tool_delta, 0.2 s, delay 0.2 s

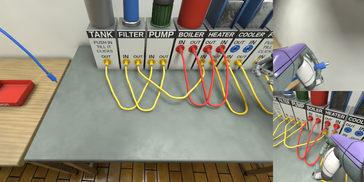R 403 309 282, -42 87 -26, -17 20 96, 16, tips 17 25 107, 17 68 108, 6 43 74, -10 40 66. L -315 -136 438, 43 47 77, 87 0 -49, 2, tips 18 -34 106, 18 -58 108, 6 -45 62, -10 -43 56. Base. Head 0 52. Camera 500, 0 79 62, 100 0 0

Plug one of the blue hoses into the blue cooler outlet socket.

R500500500500500500499t500500500i500500500m500500500r500500500 L514500491498496501498t504474483i506526479m500500500r500500500 B500500500 E501500
